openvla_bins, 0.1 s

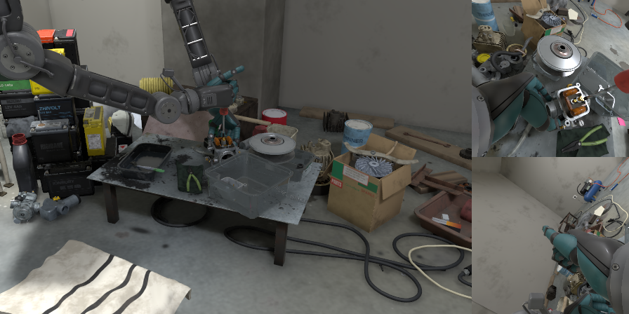R -13 -210 1249, 37 -46 81, 93 15 -33, 0, tips 66 95 80, 22 42 66, 5 43 66, -12 39 62. L -44 -31 1323, -26 91 -32, -87 -37 -32, 28, tips 15 -17 124, 15 -76 125, 6 -43 74, -10 -40 66. Base. Camera 639, 2 -89 -46

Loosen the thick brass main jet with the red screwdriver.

128 127 129 128 128 128 0 128 128 128 128 128 128 128 128 128 128 128 128 128 127 128 128 128 128 64 128 128 128 128 128 128 128 128 128 128 128 128 128 128 128
